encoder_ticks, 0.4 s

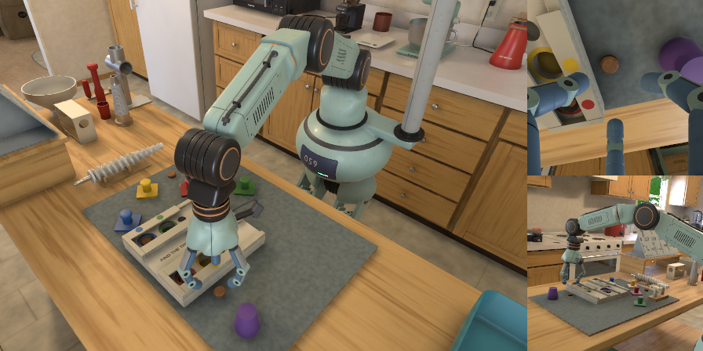R joints -15 52 49 0 67 -33, 648 178 83, 6 4 -100, 67 74 7, 54, tips 0 -35 147, 30 17 146, -31 18 147. Torso joints 269. Base. Camera 894 508 626, -59 -53 -61, -68 73 3
1883,2636,2608,2043,2813,1670,54,0,-35,147,30,17,146,-31,18,147,269,0,0,2048

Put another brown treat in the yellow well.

1877,2654,2592,2049,2841,1857,54,0,-35,147,30,17,146,-30,18,147,269,0,0,2048
